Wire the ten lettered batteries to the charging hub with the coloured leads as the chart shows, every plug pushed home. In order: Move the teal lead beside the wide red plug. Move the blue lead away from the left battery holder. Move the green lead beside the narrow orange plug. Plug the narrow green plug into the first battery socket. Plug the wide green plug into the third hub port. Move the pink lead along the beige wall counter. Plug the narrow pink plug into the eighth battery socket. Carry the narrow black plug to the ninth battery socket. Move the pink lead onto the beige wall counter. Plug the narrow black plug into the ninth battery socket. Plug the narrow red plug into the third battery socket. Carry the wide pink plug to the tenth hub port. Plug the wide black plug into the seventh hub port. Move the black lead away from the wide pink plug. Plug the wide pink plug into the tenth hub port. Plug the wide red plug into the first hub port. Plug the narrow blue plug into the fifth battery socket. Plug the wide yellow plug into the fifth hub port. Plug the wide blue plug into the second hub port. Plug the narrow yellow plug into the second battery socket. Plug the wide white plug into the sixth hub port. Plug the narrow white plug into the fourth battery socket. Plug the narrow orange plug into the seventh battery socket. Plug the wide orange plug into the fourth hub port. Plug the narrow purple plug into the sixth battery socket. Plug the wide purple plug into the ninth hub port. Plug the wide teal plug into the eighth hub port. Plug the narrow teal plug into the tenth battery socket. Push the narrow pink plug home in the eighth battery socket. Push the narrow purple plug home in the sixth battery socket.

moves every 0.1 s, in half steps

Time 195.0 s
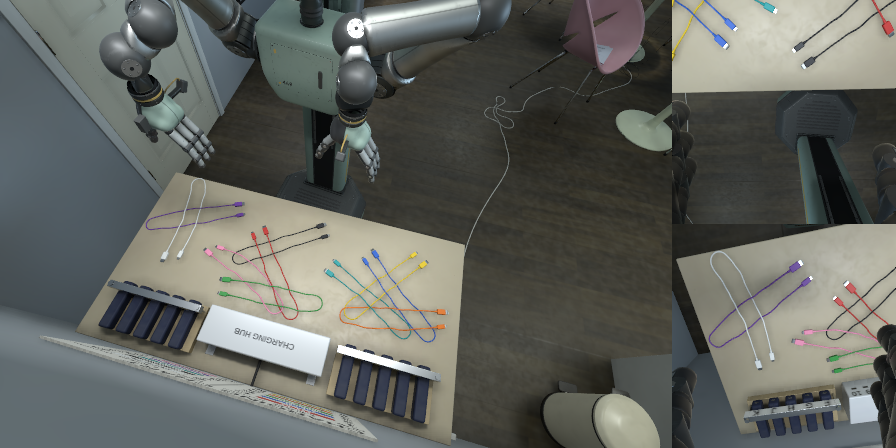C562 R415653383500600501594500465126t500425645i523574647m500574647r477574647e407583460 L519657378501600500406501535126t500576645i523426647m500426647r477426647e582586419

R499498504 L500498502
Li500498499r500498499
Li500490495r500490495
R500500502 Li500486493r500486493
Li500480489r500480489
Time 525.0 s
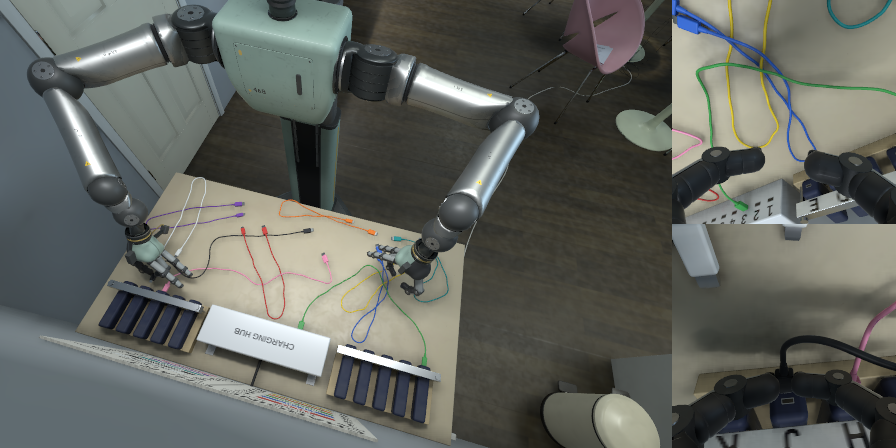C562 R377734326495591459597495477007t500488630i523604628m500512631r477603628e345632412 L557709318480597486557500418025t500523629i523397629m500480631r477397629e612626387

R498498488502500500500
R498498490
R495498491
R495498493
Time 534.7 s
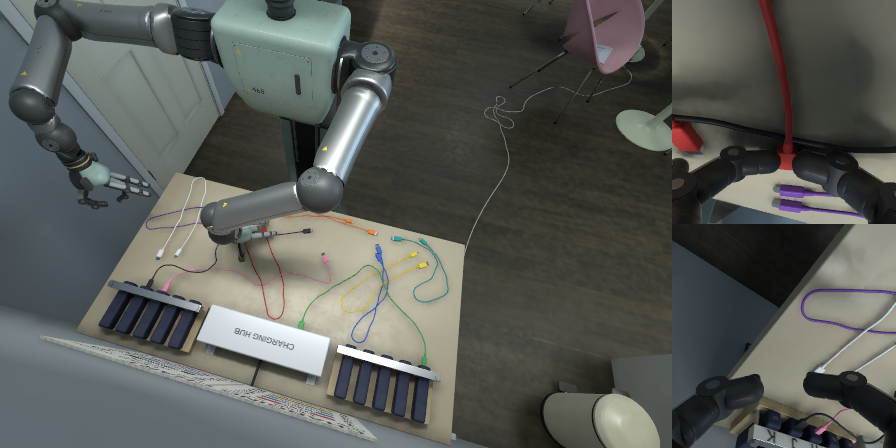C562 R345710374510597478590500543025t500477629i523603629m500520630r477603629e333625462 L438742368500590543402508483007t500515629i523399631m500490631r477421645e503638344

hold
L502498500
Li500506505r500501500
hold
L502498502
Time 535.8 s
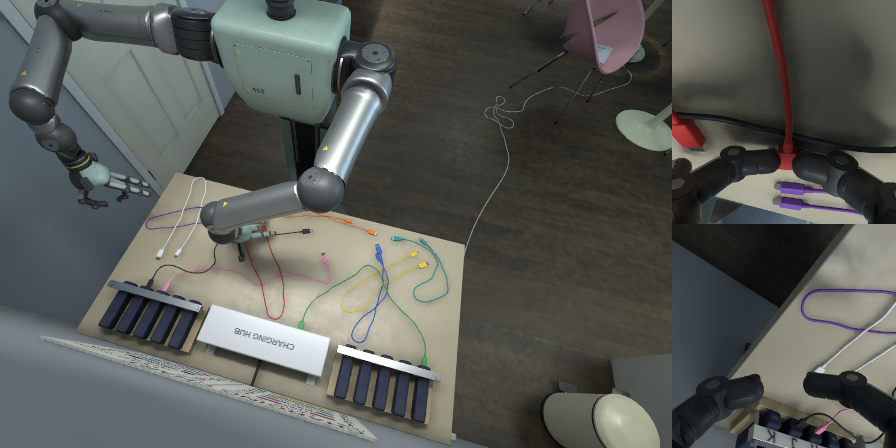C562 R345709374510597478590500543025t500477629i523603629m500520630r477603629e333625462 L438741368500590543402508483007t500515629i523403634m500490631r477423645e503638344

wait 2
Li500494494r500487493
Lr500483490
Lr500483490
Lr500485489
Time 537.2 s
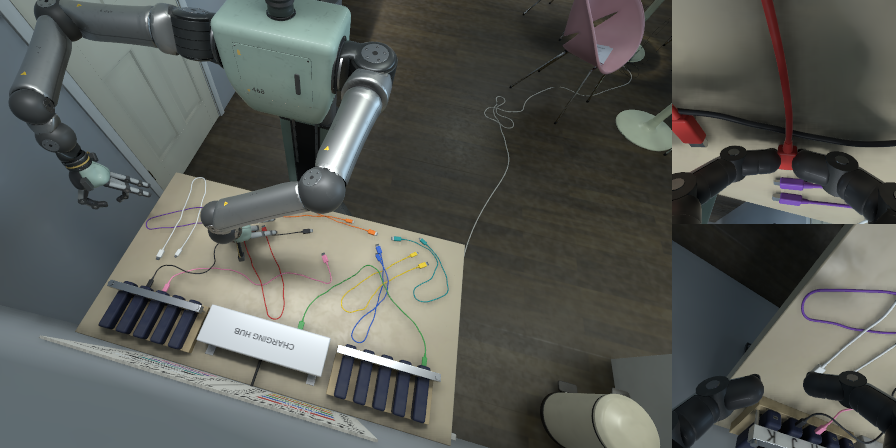C562 R345710374510597478590500543025t500477629i523603629m500520630r477603629e333625462 L438740368499590543402507483007t500515629i523397628m500490631r477396628e504637344

L502454500
L502446502
L502452502
L504468503
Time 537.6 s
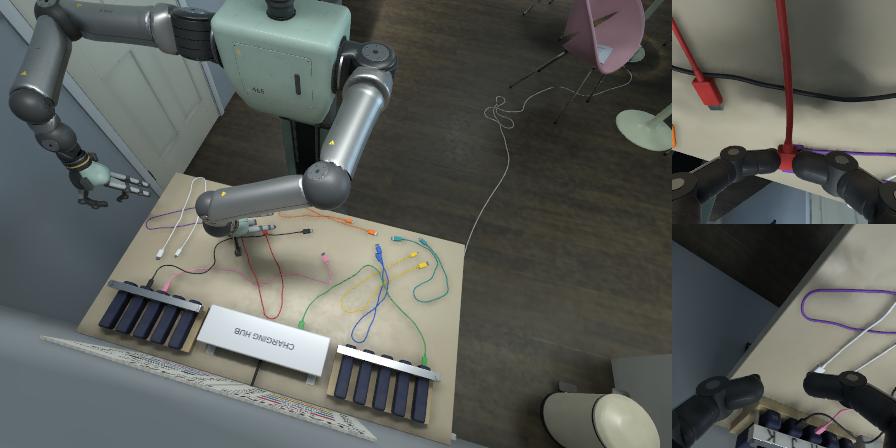C562 R345709374510597478590500543025t500477629i523603629m500520630r477603629e333625462 L438730368499591542402507483007t500515629i523397628m500490631r477396628e506631343

L504484503
hold
hold
L502500500
L505494497500496500500
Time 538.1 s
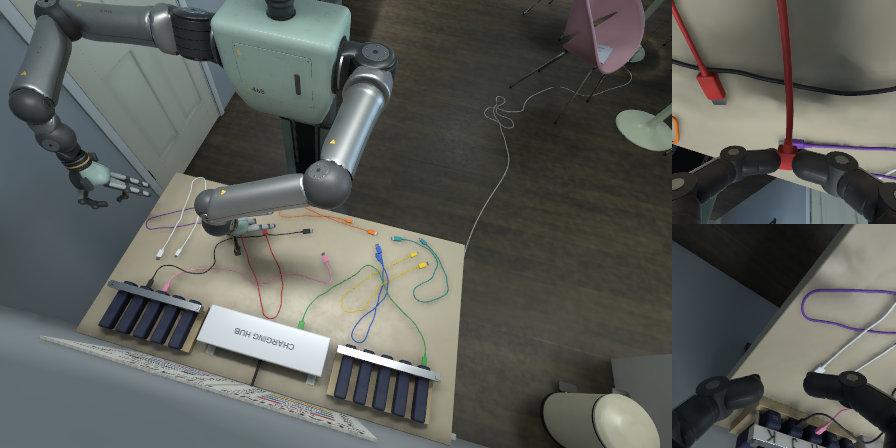C562 R345710374510597478590500543025t500477629i523603629m500520630r477603629e333625462 L438729368499590543402507483007t500515629i523397628m500490631r477396628e506630342

L517466480500482500500
L530434462500466500500
L540424452502456500500
L544424448502452500500
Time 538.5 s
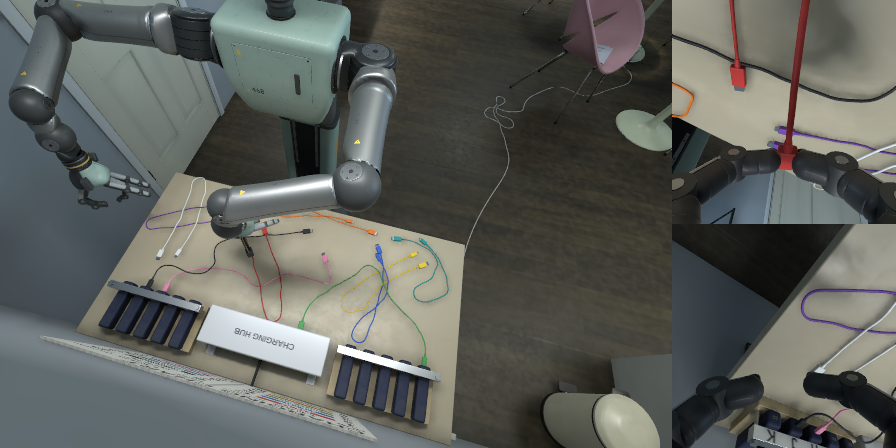C562 R345709374510597478590500543025t500477629i523603629m500520630r477603629e333625462 L444715359487590541410507457007t500515629i523397628m500490631r477396628e520626339

L551432445500448500500
L556440442500444500500
L562444439502440500500e610484509
L567448435502438500500
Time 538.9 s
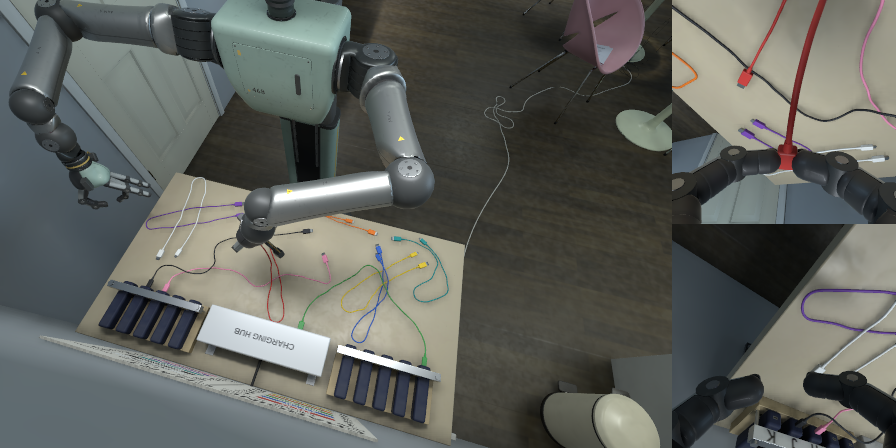C562 R345710374510597478590500543025t500477629i523603629m500520630r477603629e333625462 L455703346471590532437507423007t500515629i523397628m500490631r477396628e545622339

L571450434500436500500
L573452430500434500500
L577458433502434500500
L583468436502434500500
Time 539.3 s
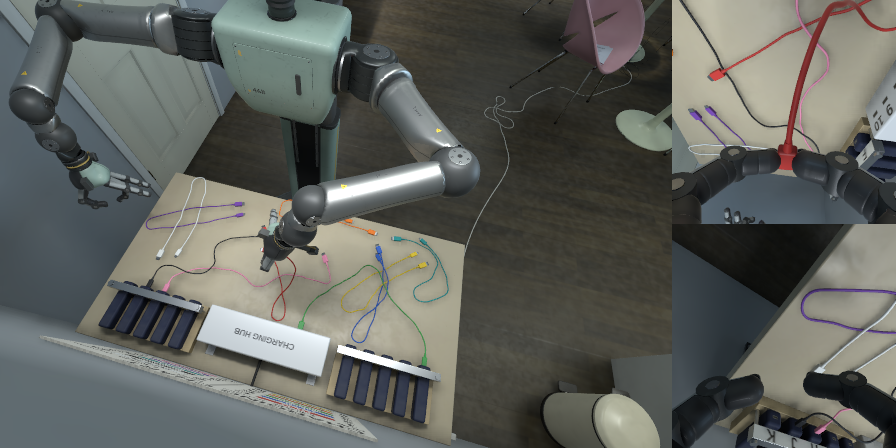C562 R345709374510597478590500543025t500477629i523603629m500520630r477603629e333625462 L471693330459590514483507402007t500515629i523397628m500490631r477396628e567621345

L593484437500434500500e586502544
L600498441500436500500e580506547
Re497500493 L606514445500438500500e573512552
L611528450500440498500e567516551
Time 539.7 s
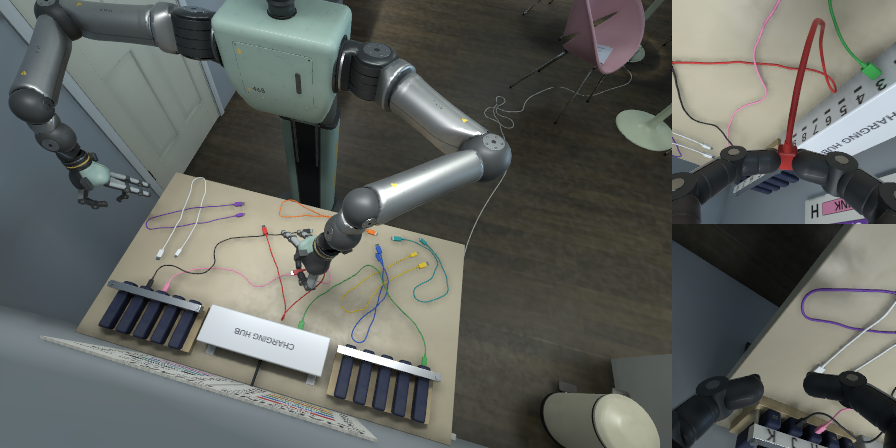C562 R345710374510597478590500543025t500477629i523603629m500520630r477603629e333624462 L492695317458590493531507405007t500515629i523397628m500490631r477396628e586622356

L613534453500442498500e563520550
L609532452498442500500e555518549
L610536454498444500500e547516548
L606538458500448500500e536514540
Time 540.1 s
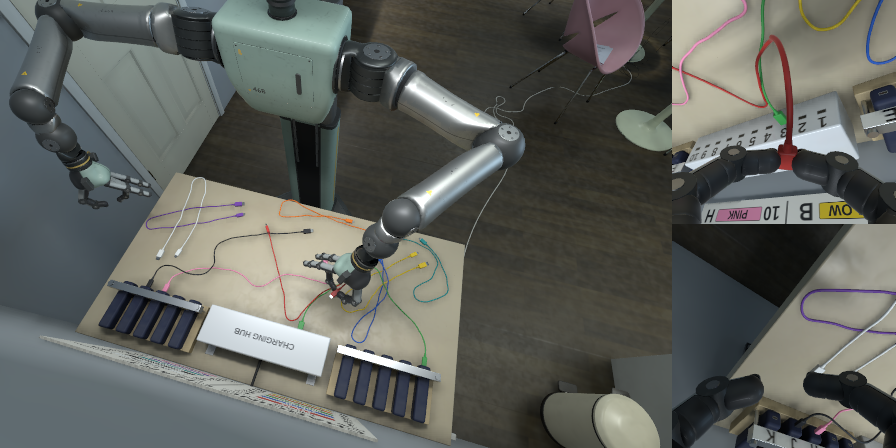C562 R346710374510597478590500543025t500477629i523603629m500520630r477603629e333625462 L516702305464590476567507426007t500515629i523397628m500490631r477396628e598626367

L586538465500464498500
L567540472498480498500
L572552467498478498500
L585564461498468500500
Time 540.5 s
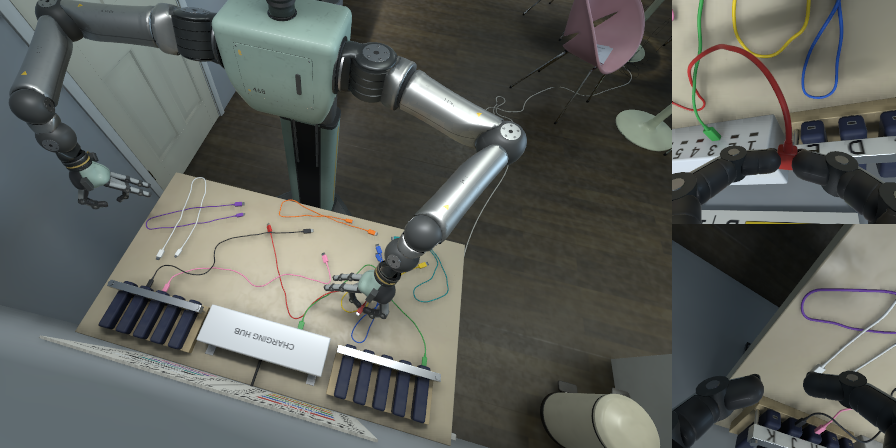C562 R345709374510597478590500543025t500477629i523603629m500520630r477603629e333625462 L533713297471591469581506442007t500515629i523397628m500490631r477396628e602629372

R502498502 L594570458498462500500
L594570458498460498500
L581568458498466498500
L561560459498474500500
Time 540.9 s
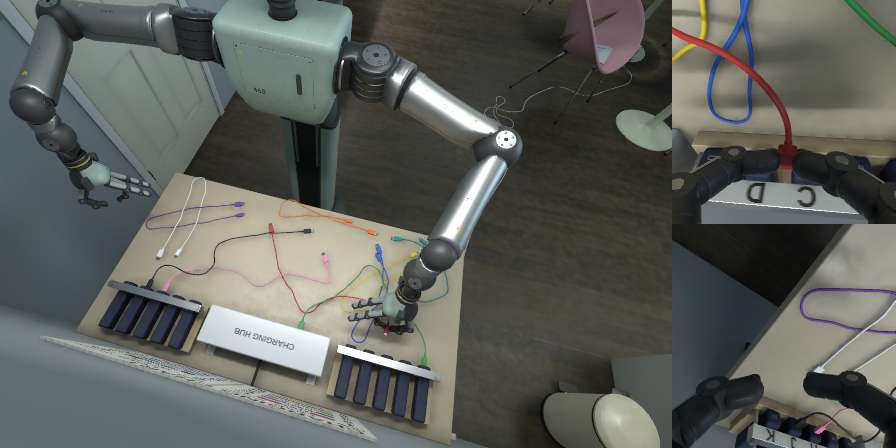C562 R346709374510597478590500543025t500477629i523603629m500520630r477603629e333625462 L551729287481591462594505466007t500515629i523397628m500490631r477396628e603634373

L533544459498484500500e476510470
L504526462e473508467
L492508476
hold
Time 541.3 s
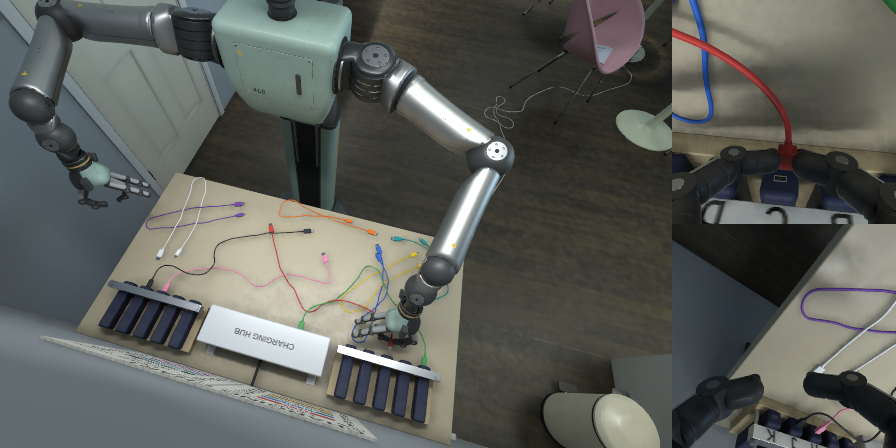C562 R346709374510597478590500543025t500477629i523603629m500520630r477603629e333625462 L553734280483590461595505470007t500515629i523397628m500490631r477396628e599636368

hold
hold
hold
hold
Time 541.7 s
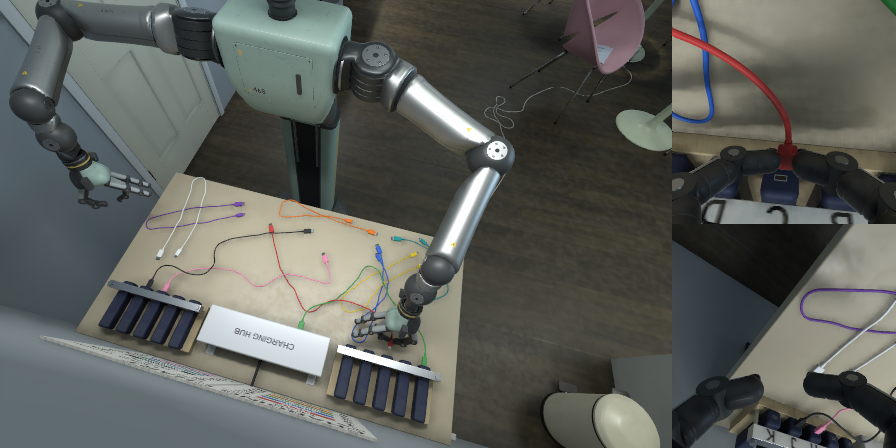C562 R346709374510597478590500543025t500477629i523603629m500520630r477603629e333625462 L553734280483590461595505470007t500515629i523397628m500490631r477396628e599636368

hold
L498498502
hold
hold
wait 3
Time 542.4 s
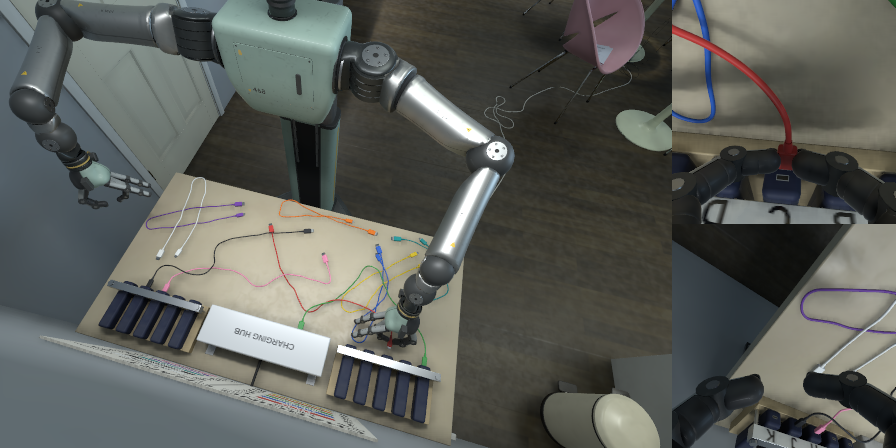C562 R346709374510597478590500543025t500477629i523603629m500520630r477603629e333625462 L553734280483590461595505470007t500515629i523397628m500490631r477396628e598636368

L497500495500494498500
L493500491498492498500
L494498487498494500500
L498498488
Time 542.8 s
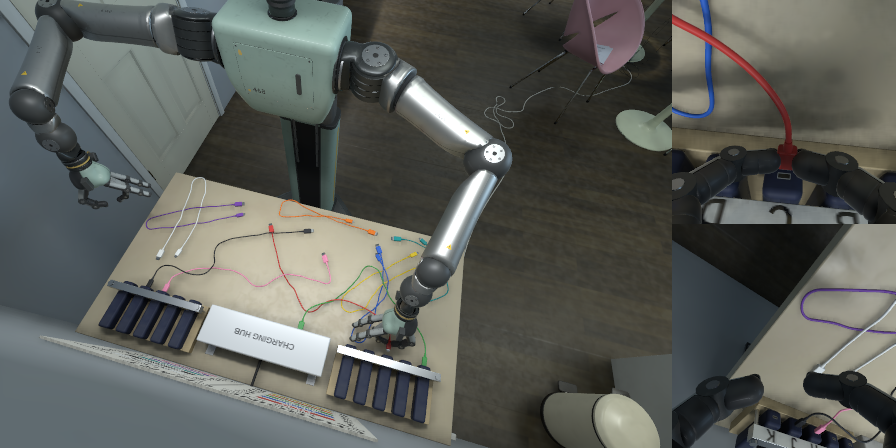C562 R346709374510597478590500543025t500477629i523603629m500520630r477603629e333625462 L552734278485590459596504474007t500515629i523397628m500490631r477396628e597637366

L498498490
L497498493
L499498496
L498498498
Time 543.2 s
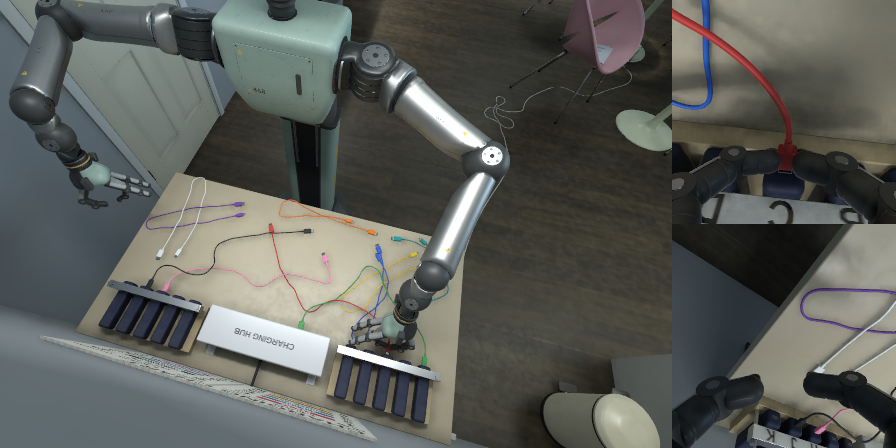C562 R346709374510597478590500543025t500477629i523603629m500520630r477603629e333625462 L551734276485590459597504474007t500515629i523397628m500490631r477396628e596637365

L500498498
L503498496500502500500
L503498492500508500500
L502498488500512500500
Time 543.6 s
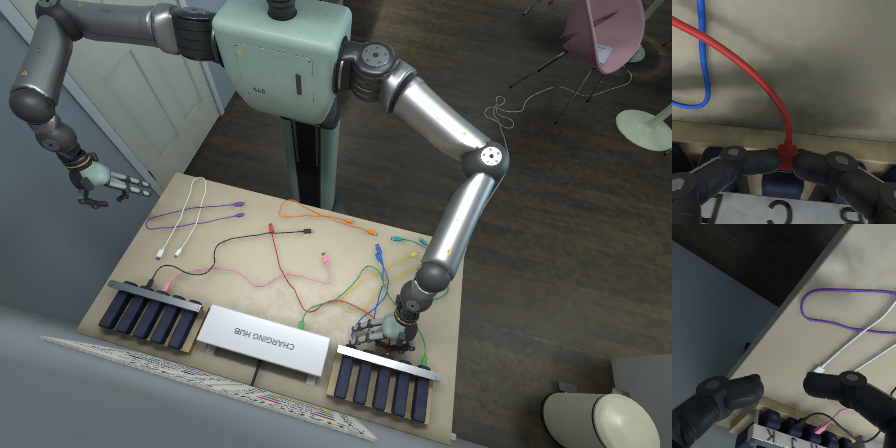C562 R346709374510597478590500543025t500477629i523603629m500520630r477603629e333625462 L551734276484590460596504472007t500514629i523397628m500490631r477396628e595637364

L498496484500510500500
L495496479
L495496479
L497496479
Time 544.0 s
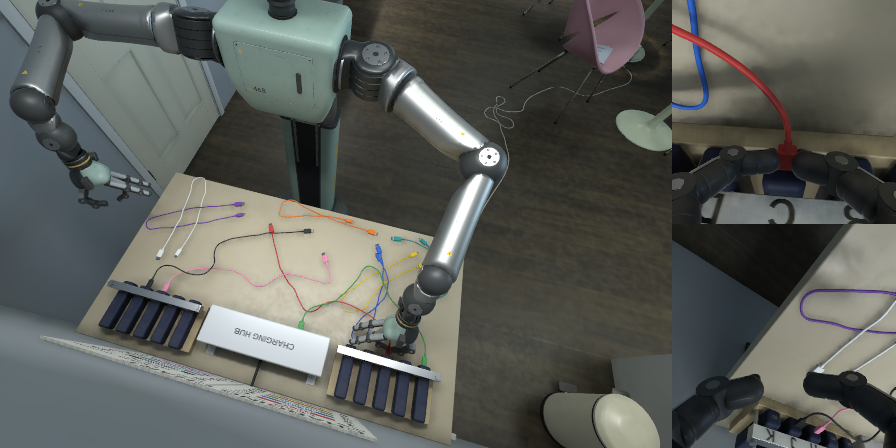C562 R346709374510597478590500543025t500477629i523603629m500520630r477603629e333625462 L551734274483591462594504467007t500514629i523397628m500490631r477396628e594637363

hold
hold
L500496490
L499496492
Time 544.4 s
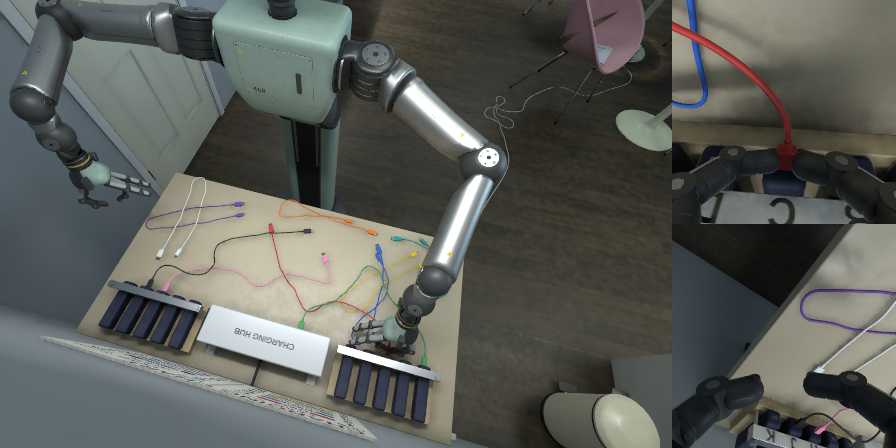C562 R346709374510597478590500543025t500477629i523603629m500520630r477603629e333625462 L551734274483591462594504467007t500514629i523397628m500490631r477396628e594637363

L499498494
hold
hold
L501496496t500490494m500516490
L500496498t500500499m500501500
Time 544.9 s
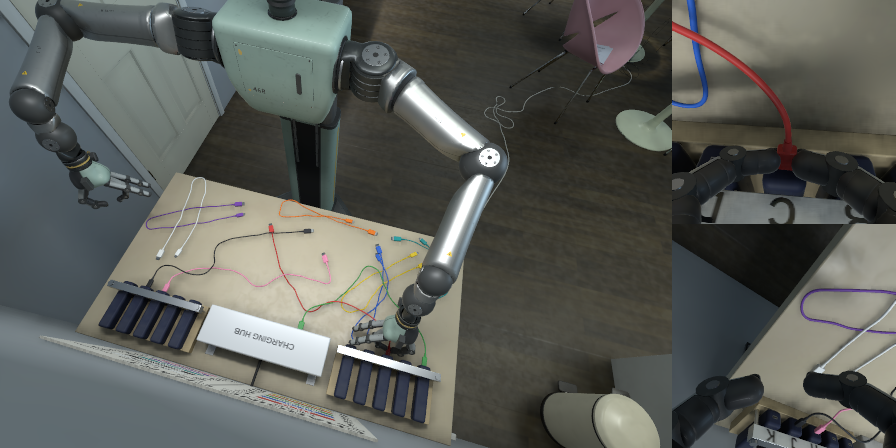C562 R346709374510597478590500543025t500477629i523603629m500520630r477603629e333625462 L551734274482591461594504467007t500514629i523397628m500490631r477396628e594637363

Lt500501500m500500501
L500494500m500499500
L495476509498506500500t500501500
L486458524500516500500t500502500m500499499
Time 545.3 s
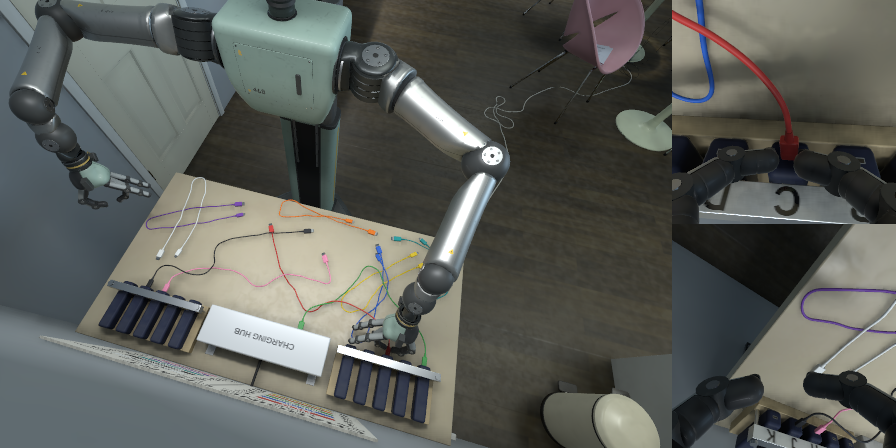C562 R346709374510597478590500543025t500477629i523603629m500520630r477603629e333625462 L550730275481590461593504464009t500516629i523397628m500489631r477396628e595637364

L470466552500540500500t500505500m500495500
L456486572500564500500t500508500m500491500
L454498574502574500500t500506500i500500501r500501501
L457500568502578500500t500503500e500492498
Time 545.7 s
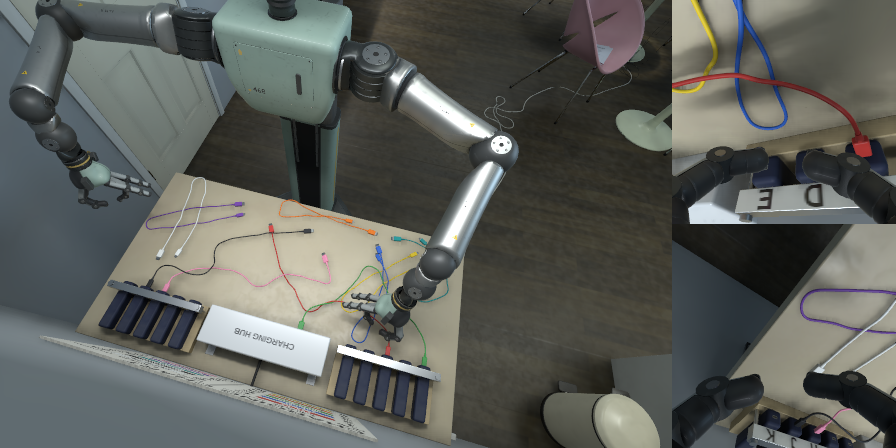C562 R346709374510597478590500543025t500477629i523603629m500520630r477603629e333625462 L541728290466590475566504425023t500522629i523396628m500481631r477397628e600634369

L462502561502576500500e492488489
L463502555500576500500
L463502555500576500500m500499499
L463500555502576500500
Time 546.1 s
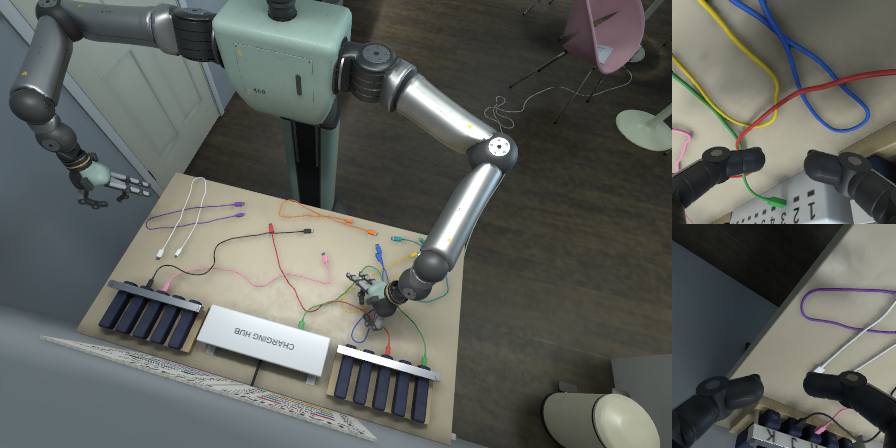C562 R346709374510597478590500543025t500477629i523603629m500520630r477603629e333625462 L533728303457590497515504401025t500522629i523397629m500480631r477397629e597632366

L465500553502576498500
L464502551502578498500
L463502553502576500500
L461500555500576500500e447482451
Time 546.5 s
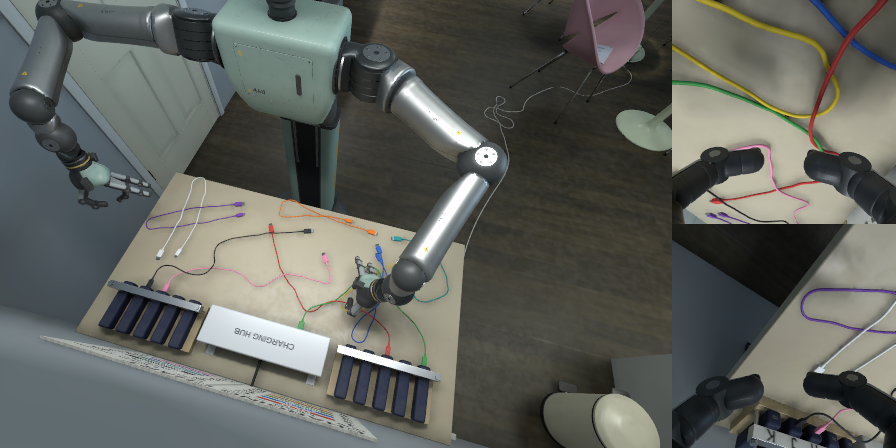C562 R346709374510597478590500543025t500477629i523603629m500520630r477603629e333625462 L525729315463590522458506409025t500522629i523397629m500479630r477397629e589630358

L461500559500576500500e440476454
L459500558500576498500e434484453
L456502564500576498500e429486459
L451502571500576498500
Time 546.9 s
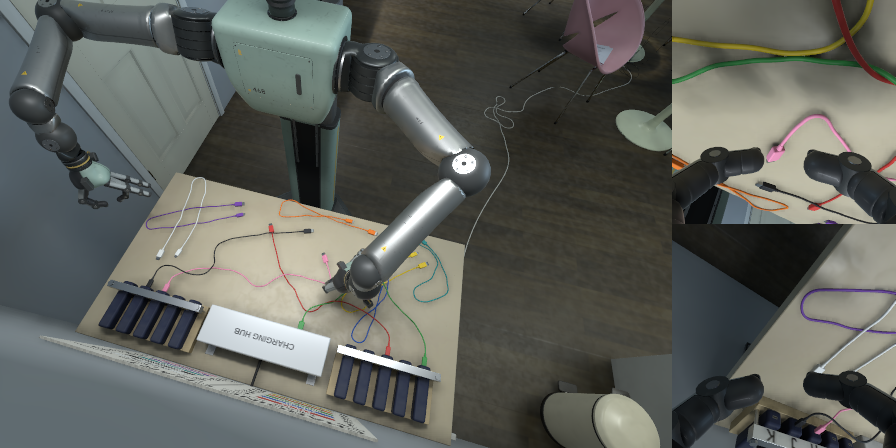C562 R346709374510597478590500543025t500477629i523603629m500520630r477603629e333625462 L516729329482591539415506447025t500522629i523397629m500479630r477397629e575626349

L450502575500562498500
L450506575500550500500
L465516555502528500500
L481524533
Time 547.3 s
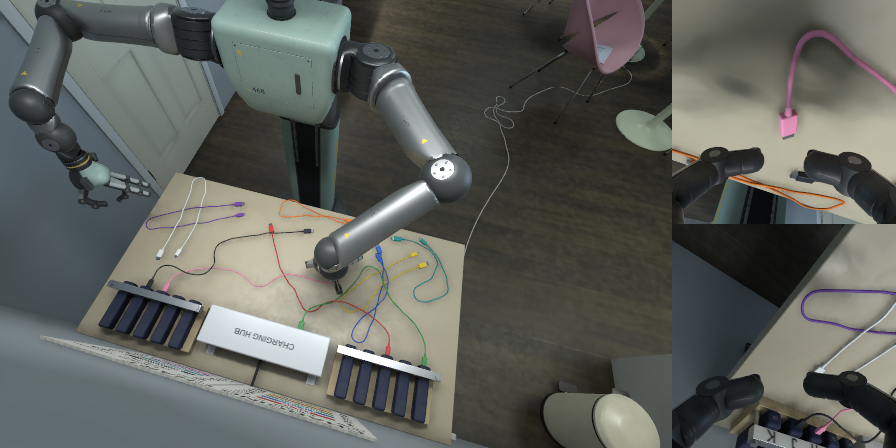C562 R345710374510597478590500543025t500477629i523603629m500520630r477603629e333625462 L508732342496590543403507476025t500522629i523397629m500479630r477397629e565625344

L494518515
hold
hold
hold
hold
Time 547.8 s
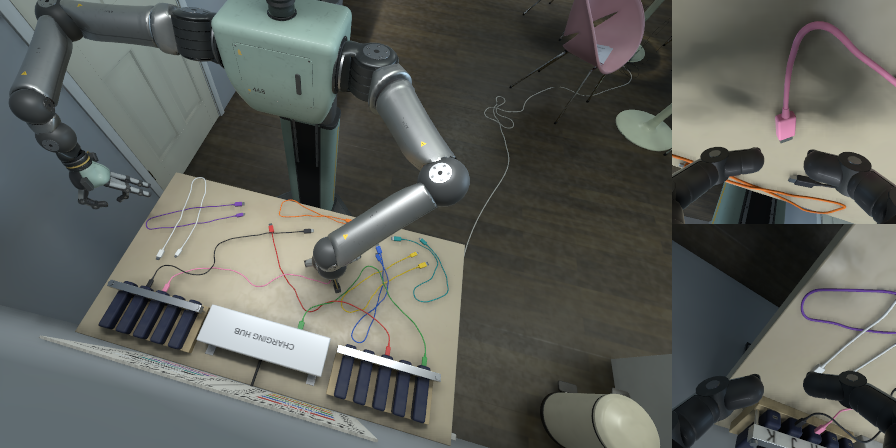C562 R345709374510597478590500543025t500477629i523603629m500520630r477603629e333625462 L507733343496590543403507475025t500522629i523397629m500479630r477397629e564627344

hold
L504500501
hold
hold
hold
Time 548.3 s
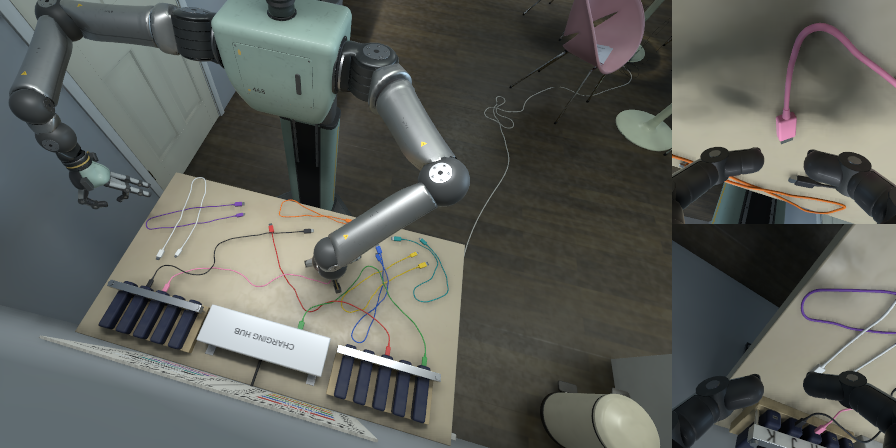C562 R345709374510597478590500543025t500477629i523603629m500520630r477603629e333625462 L507733343495590543403507475025t500522629i523397629m500479630r477397629e565627344

L502504502501506494500
L502508502504512486500
L499510504505514481500
L499512504505516479500
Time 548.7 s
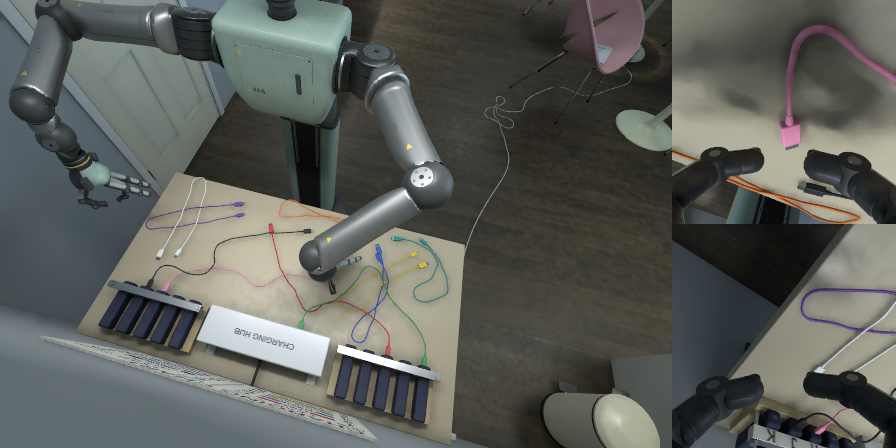C562 R345709374510597478590500543025t500477629i523603629m500520630r477603629e333625462 L508735343509589545403518484025t500522629i523397629m500479630r477397629e556627341

L499512504505516479500
L502512502505514479500
L504518503502512484500
L501522504
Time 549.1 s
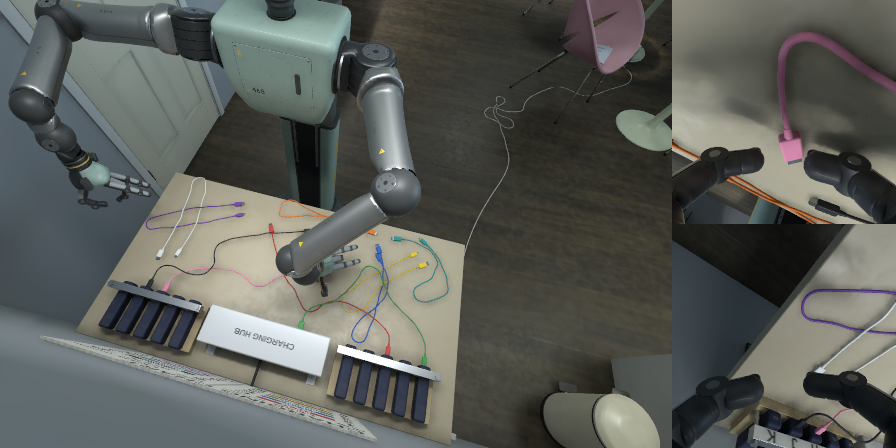C562 R345710374510597478590500543025t500477629i523603629m500520630r477603629e333625462 L508739343525585546405531493025t500522629i523397629m500479630r477397629e541630338

L504520503500502498500
L504514501
L502506502
hold
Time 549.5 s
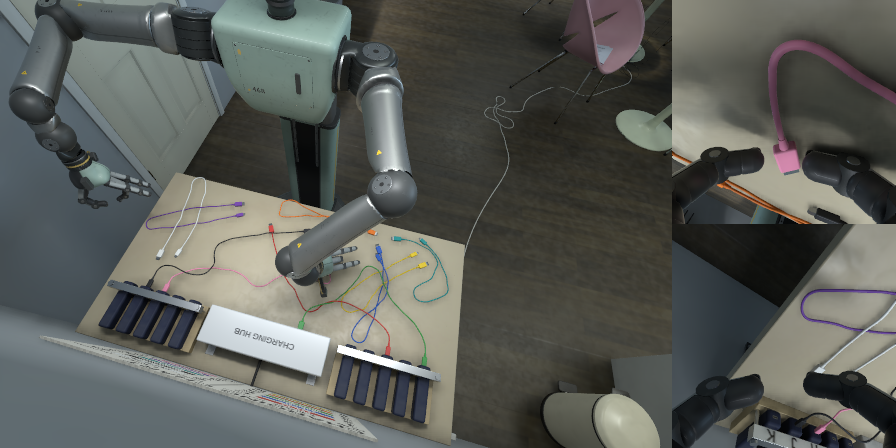C562 R345709374510597478590500543025t500477629i523603629m500520630r477603629e333625462 L508741343525585546405531494024t500521629i523397629m500479630r477397629e539631338

hold
hold
L506504501t500499500m500501500
L506504499t500496500m500505500
hold
